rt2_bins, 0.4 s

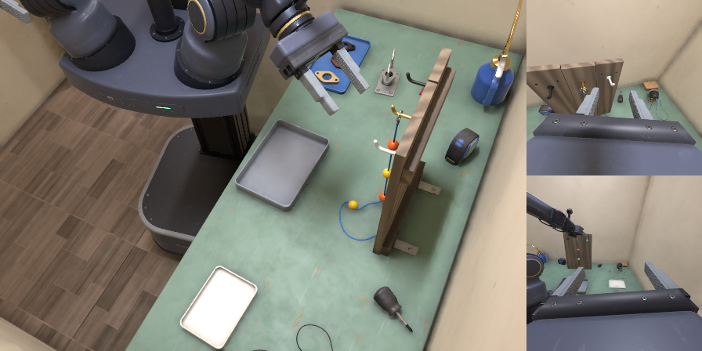R 335 -83 432, 34 94 -7, 92 -32 22, 110. L 297 496 363, 51 72 -47, 84 -55 6, 55. Camera 806 570 955, -49 -22 -84, -28 96 -9

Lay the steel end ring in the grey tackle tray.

0 128 128 128 128 128 128 0 111 146 119 96 151 171 127
